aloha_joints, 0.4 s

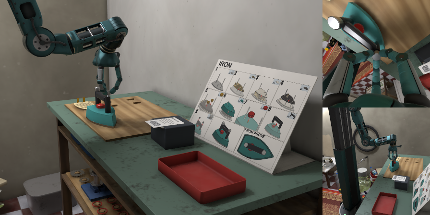R joints -13 10 95 42 -110 90, 397 144 146, 0 0 -100, 43 -90 0, 17, tips 0 -17 152, 15 9 152, -14 8 152. Torso joints 832. Base. Camera 238 -1181 440, 26 93 -26, 96 -27 1
[-0.224, 0.181, 1.658, 0.733, -1.920, 1.579, 0.12, 0.000, -0.017, 0.152, 0.015, 0.009, 0.152, -0.014, 0.008, 0.152, 0.832, 0.000, 0.000, 0.000]

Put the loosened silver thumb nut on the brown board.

[-0.149, 0.154, 1.747, 0.746, -1.926, 1.671, 0.01, 0.000, -0.006, 0.147, 0.000, 0.001, 0.144, 0.001, -0.001, 0.144, 0.832, 0.000, 0.000, 0.000]
